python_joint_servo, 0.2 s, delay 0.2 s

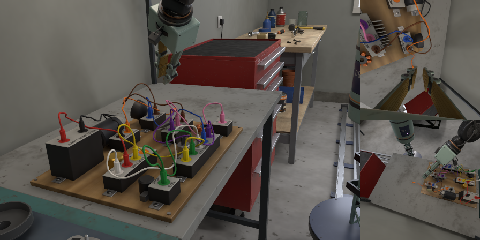R joints -14 52 95 -51 53 22, 856 -14 170, 5 -63 -77, 49 -66 57, 22. Torso joints 260. Base. Camera 1008 1030 397, -17 -92 -34, -98 20 -5
arm.servo_j([-0.242, 0.909, 1.660, -0.895, 0.933, 0.389])
arm.gripper.move(0.022)
torso.move(0.260)
base.move(0.000, 0.000, 0.000)

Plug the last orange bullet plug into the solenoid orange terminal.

arm.servo_j([-0.165, 0.998, 1.518, -0.707, 1.075, -0.151])
